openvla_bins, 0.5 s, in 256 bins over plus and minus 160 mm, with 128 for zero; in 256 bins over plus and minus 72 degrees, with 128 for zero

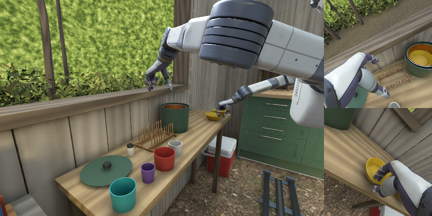R 435 54 1122, -12 94 32, -81 -27 51, 17, tips 15 30 125, 24 62 126, 6 63 125, -10 40 66, -22 39 60. L -8 -90 702, 15 89 43, 82 13 -55, 96, tips 15 9 124, 23 -102 125, 6 -102 125, -10 -40 66, -21 -39 60. Base. Camera 362, 0 -97 -24

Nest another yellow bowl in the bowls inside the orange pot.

128 130 129 128 128 128 0 128 133 128 128 124 128 128 122 128 128 128 128 128 128 128 128 128 128 128 128 128 254 128 128 128 128 128 128 128 128 128 128 128 128 128 128 128 128 128 128
